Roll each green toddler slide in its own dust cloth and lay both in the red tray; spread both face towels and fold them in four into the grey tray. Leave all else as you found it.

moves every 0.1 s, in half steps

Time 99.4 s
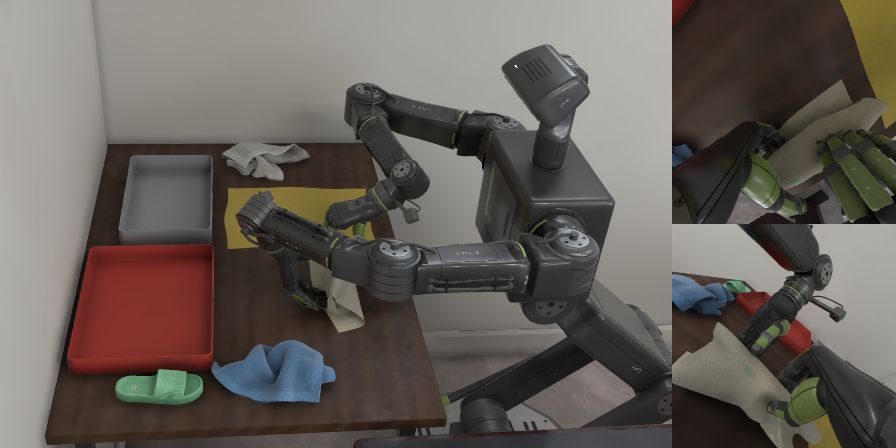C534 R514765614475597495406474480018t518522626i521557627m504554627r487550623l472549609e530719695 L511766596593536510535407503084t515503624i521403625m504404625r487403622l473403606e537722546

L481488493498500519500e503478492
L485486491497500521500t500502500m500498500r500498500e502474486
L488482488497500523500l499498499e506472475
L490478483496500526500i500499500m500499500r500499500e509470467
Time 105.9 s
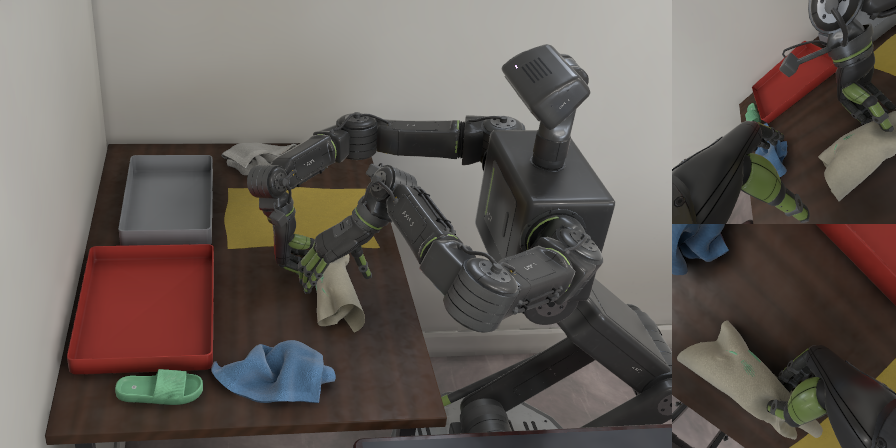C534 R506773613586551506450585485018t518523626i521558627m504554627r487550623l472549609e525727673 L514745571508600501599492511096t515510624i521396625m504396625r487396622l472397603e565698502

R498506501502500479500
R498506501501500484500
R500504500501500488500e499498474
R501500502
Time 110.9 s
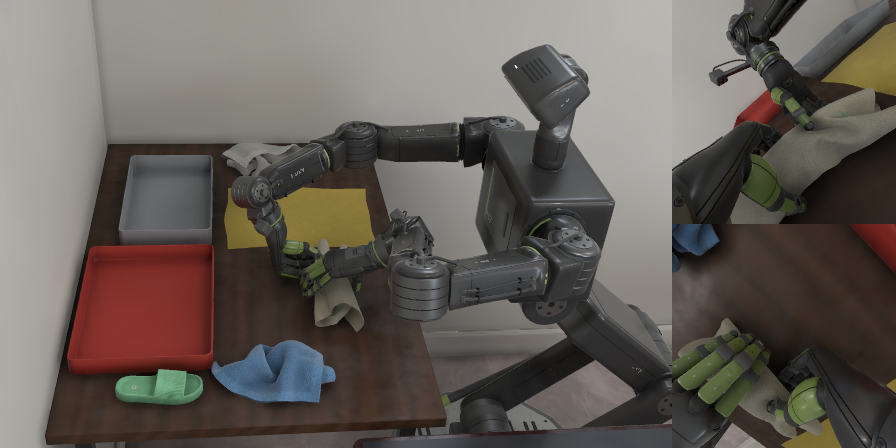C534 R506774613592539507462591486018t518523626i521558627m504554627r487550623l472549609e525728667 L512775597472596501596528497080t515501625i521406626m504405625r488406622l473407608e546713522

Lt500496500i500505500m500505500r500504500l500505501
Lt500496500m500505500r500504500
Lt500496500i500505500m500505500r500504500l500503500
Lt500496500i500505500m500505500r500504500l500503500
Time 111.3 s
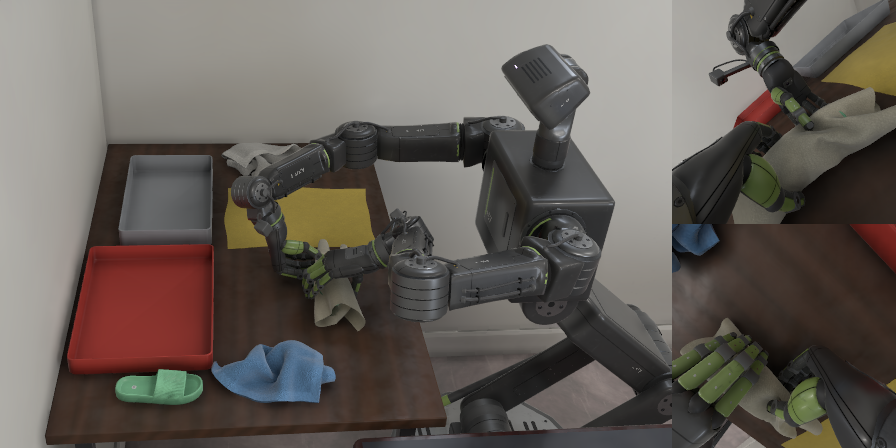C534 R506774613592539507462591486018t518523626i521558627m504554627r487550623l472549609e525728667 L512775597472596501596528497070t515496625i521412625m504411625r488410622l473414610e546713522

Lt500496500i500505500m500505500r500504500l500504500
Lt500496500i500505500m500505500r500504500
Lt500496500i500505500m500505500r500504500l500503500
Lt500496500i500505500m500505500r500505500l500503500
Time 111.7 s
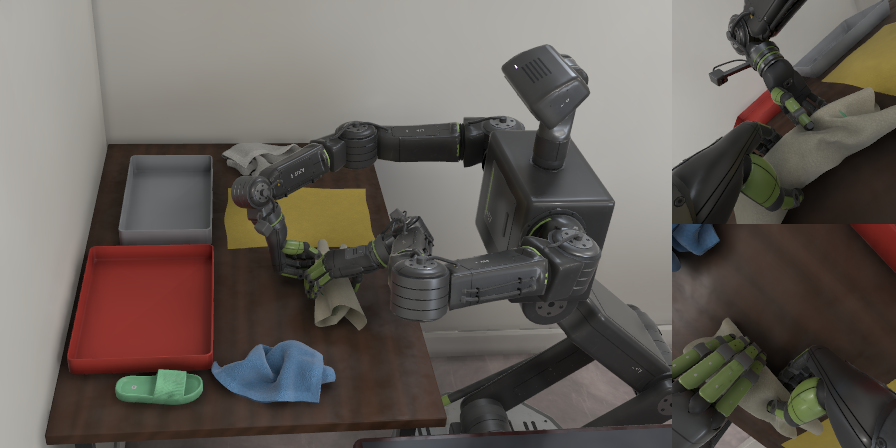C534 R506774613592539507462591486018t518523626i521558627m504554627r487550623l472549609e525728667 L512775597472596501596528497059t515491625i521417625m504418626r488416622l473419610e546713522

Lt500496500m500505500r500505500l500503500
Li500505500m500505500r500505500l500503500
Lm500506500r500505500l500503500
Lt499500500r500505500l500503500
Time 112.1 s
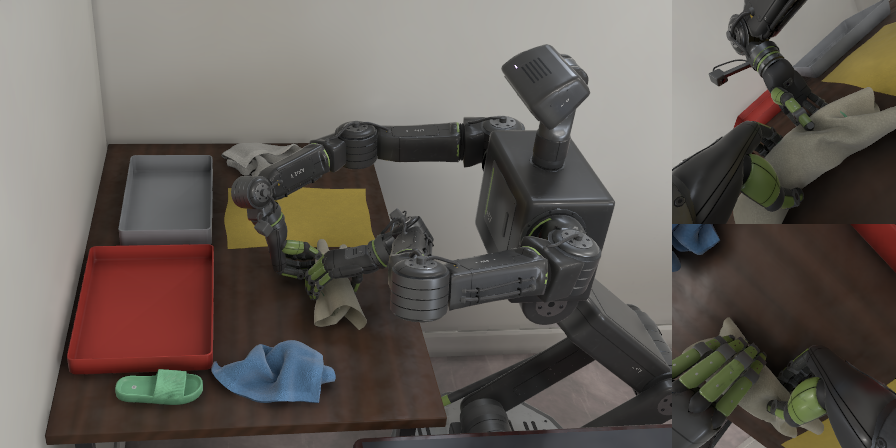C534 R506774613592539507462591486018t518523626i521557627m504554627r487550623l472549609e525728667 L512775597472596501596528497057t516491625i521418626m504421626r488422622l473423610e546713522

Lm500506499r500505500l500503500
Li500505500m500507499r499506500l500503500
Lt499500500i500505500r499506500l500503500
Rr501496498 Lt500499500m500506500r500506500l500504500
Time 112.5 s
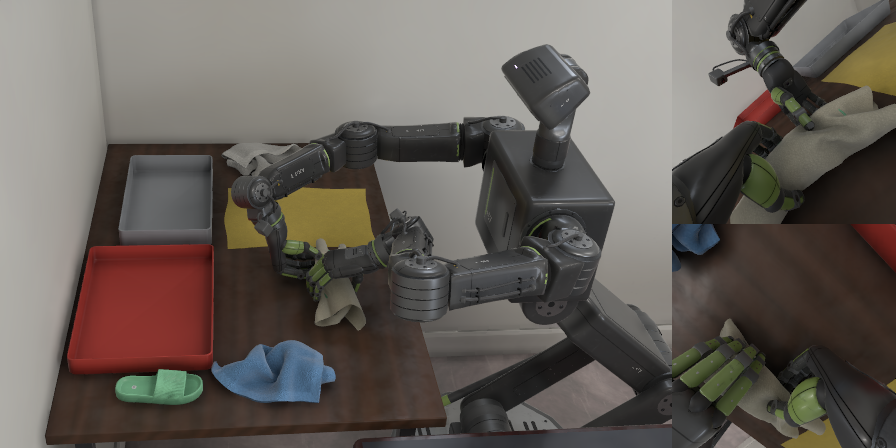C534 R506774613592539507462591486018t518523626i522557627m504554627r487550623l472549609e525728667 L512775597472596501596528497057t515495625i521421626m504425626r487429622l473426610e546713522

Rt499528492 Lt500499500i500505500m500506500r500506500l500504500
Lt500494500i500502500m500502499r500499500l500500499
Rm501491496 Lt500488500i500505499m500502498r500498499l500499500
Rt499529492 Lt500484499i500507499m500503498l500499500
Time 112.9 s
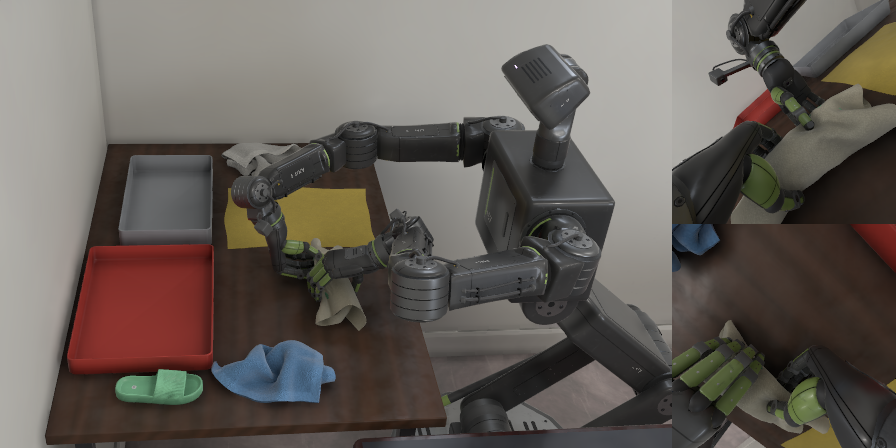C534 R506774613592539507462591486018t518522626i521556627m504553627r487550622l472549609e525728667 L512775597472596501596528497055t515494624i520421626m504428626r487432622l472429609e546713522

L503496501m500504499
Ri499487495 Li500509499m500505499r500501500l500501500
Lt501487499i500510499m500506499r500502500l500502500
Lt502487500l500502500
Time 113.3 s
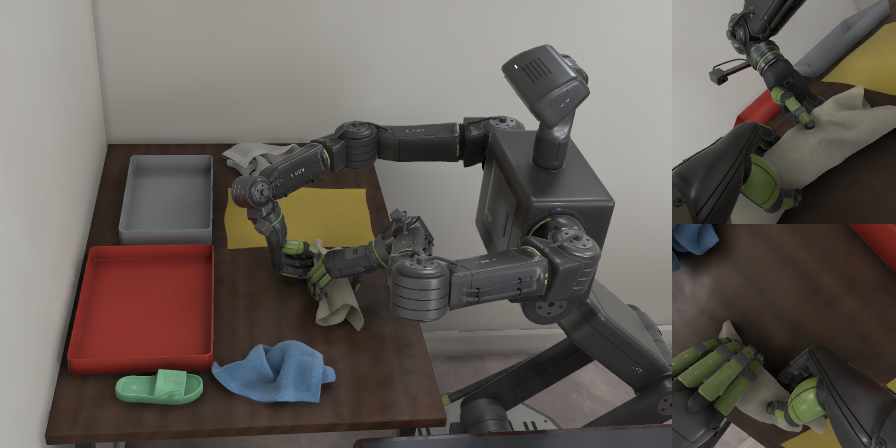C534 R505774613592539507462591486018t518521626i522555626m504553626r487550622l472549609e525728667 L512775597472596501596528497050t513491624i520422625m504429625r487431621l472429609e546713522

Lt502486499i500509499m500505499r500502500l500502500
Rt499526494i499492497m500495498r501499499l500502500 Li500509499r500502500l500502500
R506496499t498519496i499499498m500502498r501506499l500508501 Lt503486499m500503499
R508494498500498500500t497510498i500507499m500509499r501510500l500514500 Li500510499
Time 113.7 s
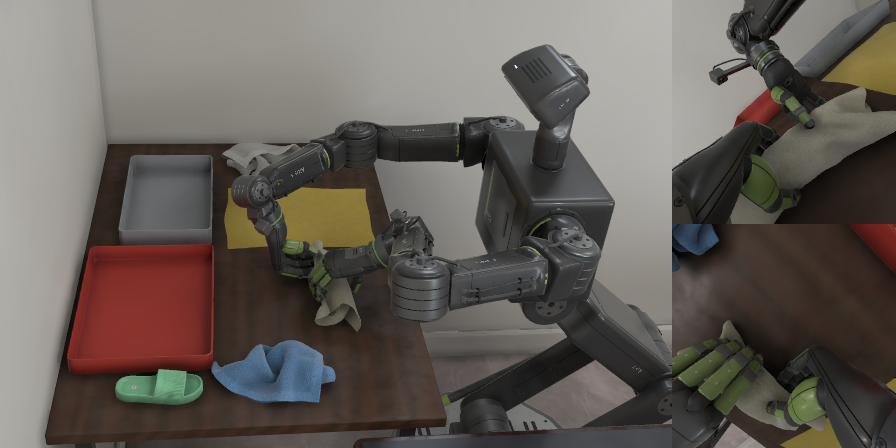C534 R506774613592540507462591486018t518522626i521556626m504554626r487552622l472552610e525728667 L512775597472596501596528497047t512490624i521423625m504432625r487434621l472431609e546713522

R508492498t497511498i500505499m500507499r500508499l500511500 Lm501503499r500501500l500501500
R508492498t498505498i500508499m500510499r500513499l501510499
R507492501500498500500t499504498i499506499m500508499r500511499l501507500 Lt503486499m500502500
R504494500t499499498i499508499m501509499r500509500l500507500
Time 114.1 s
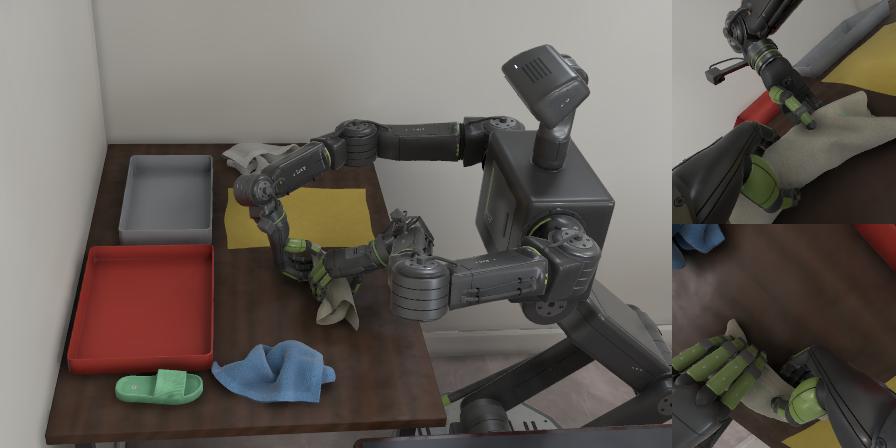C534 R507773613591540508462591485021t515529624i521565625m504565625r488564621l472565609e525728668 L512775597472596501596528497046t512490624i521423625m504434624r487434621l472432609e546713522

R503494501t500496499i499507500m500505500l500506500 Lt503486499i500510499r500501500l500501500
R503492501t500493501i500504501r500502500l500505500 Lt503486499m500501500l500502500
R503492501501498502500t501492501i501503501m500503501r500504500l500506500
R500492500501498506500 Li499510499m500501500r500501500
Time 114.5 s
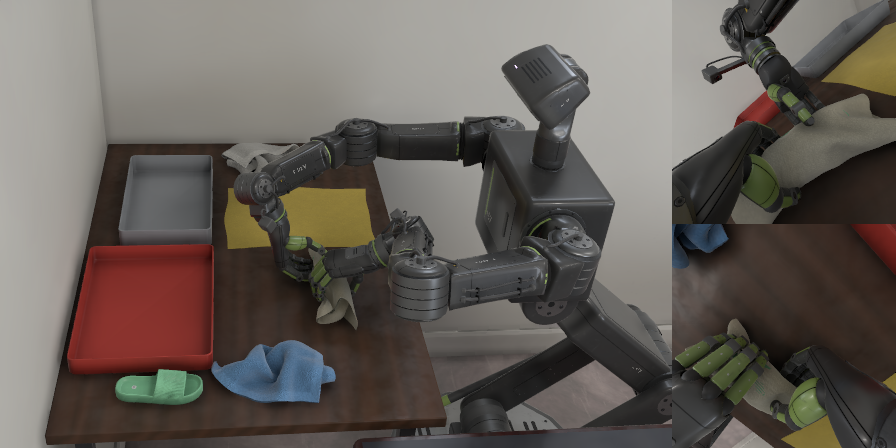C534 R507772613591540509462591485034t515523624i521573625m504572625r488572621l472573609e525727668 L512775597472596501596528497044t513489624i522424625m504436624r487435621l472434609e546713522

R496492500501498511500t500494500i500503500m500505500r500505500l500505500e499482503
R486492504500500513500i500503500l500504500 Lt502485499m500501500
R480490505499500516500t500496500i500504500m500504500r500504500l500504500
R477490506497500517500t500496500i500504500m500503500r500504500l500504500 Li500511499
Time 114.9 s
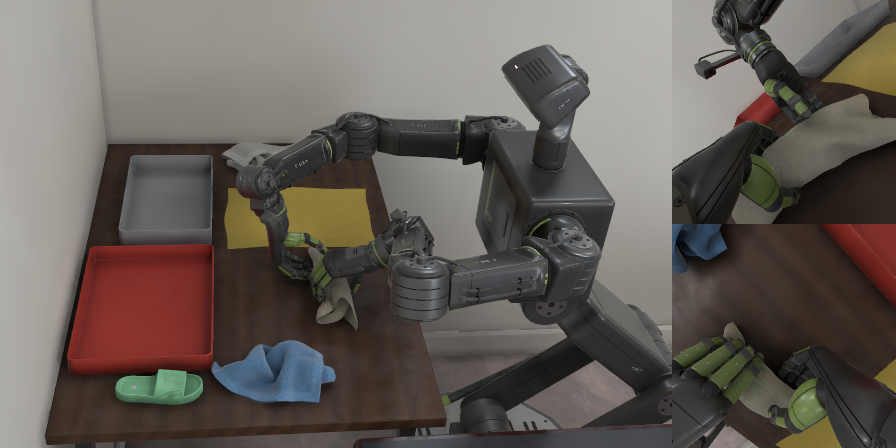C534 R504771613588547510455588485044t515518624i521576625m504576625r487576621l472579609e524724669 L512775597472596501596528497043t513489624i521424625m504437624r487436621l472434609e546713522

R477488508497500517500t500496500i500504500m500504500r500504500l500504500 Lt502487499i500510499r500501500
R486486513498500519500i500503500 Lt502491499i500508499l501501500
R492484517496500524500t500497500i500503500m500503500r500503500l500503500 Lt502492500m500499501
R496476526495498527500
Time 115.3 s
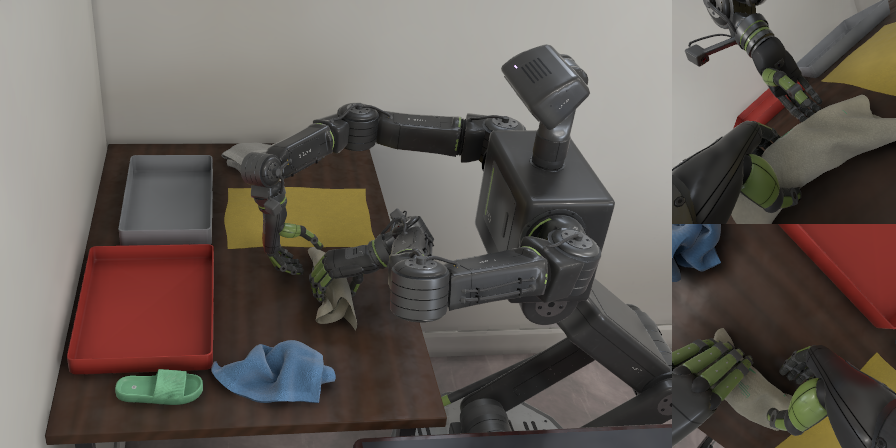C534 R499769616579561509441579482053t515513624i521581625m504581625r487581621l472584609e525720675 L512775597472596501596528497044t513489624i522425625m504437625r487437621l473435609e546713522

R497470537495498528500t500497500i500502500m500502500r500503500l500502500
R498468543495498528500
R500466544494498529500t501497500i500502500m500502500r500502500l500502500
R502464543495496527500i500502500m500502500
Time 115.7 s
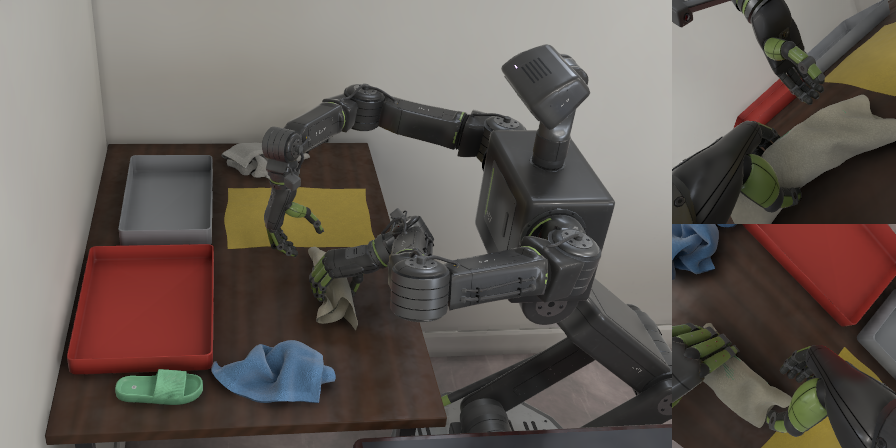C534 R498763624563577507425563478058t515510624i521583625m504583625r487584621l472586609e528715690 L512775597472596501596528497044t513489624i521425625m504436625r487437621l473435609e546713522

R505464540496496526500t500498500i500503500m500503500r500502500l500502500
R511462539498496525500
R517460541498496525500t500497500i500503500m500503500r500503500l501502500
R519458542498496525500
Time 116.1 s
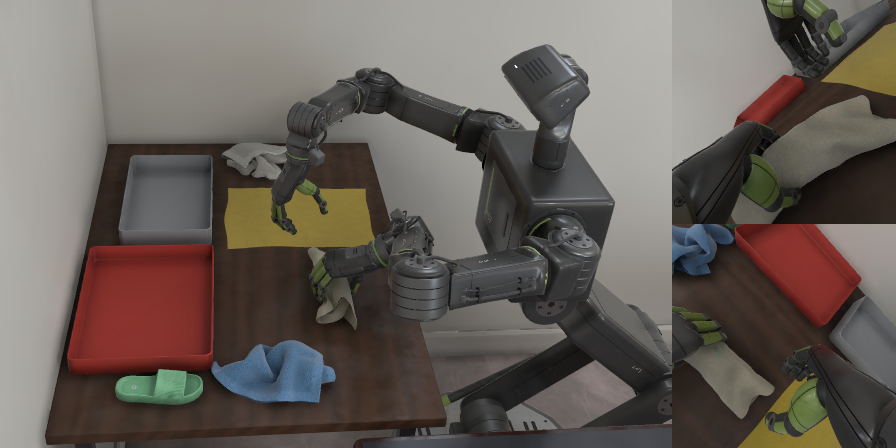C534 R499756632549587507416549475062t515509624i521586625m504586625r487586621l472588609e534711703 L512775597472596501596528497044t513489624i521425625m504436625r487437621l473435609e546713522

R522460543498496525500t500497500i500502500m500502500r500503500l500502499
R524462544498496525500
R525466546497496523500t500498500i500502500m500502500r500502500l500502499
R525472546497496523500l501500500
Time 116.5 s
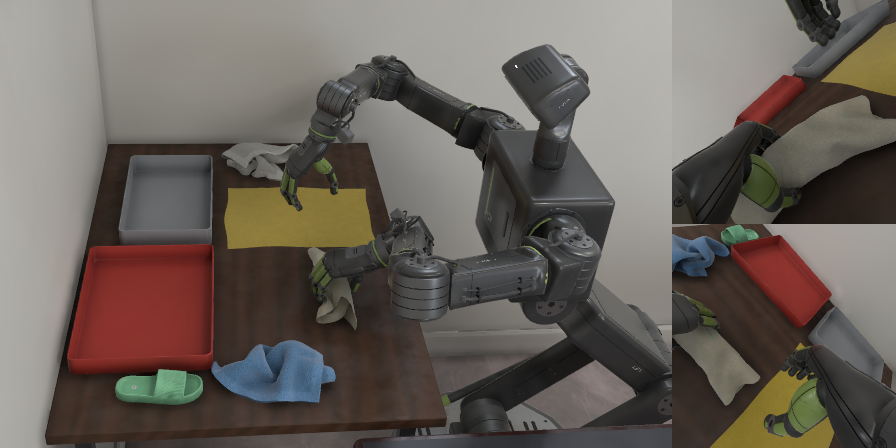C534 R503747643529596506409529471068t515505624i521588625m504588625r487589621l472591608e543709716 L512775597472596501596528497044t513489624i521425625m504436625r487437621l473435609e546713522

R525478546497496523500l501499501
R524482548497498521500
R523484549496498520500l500501500
R523488551495500518500
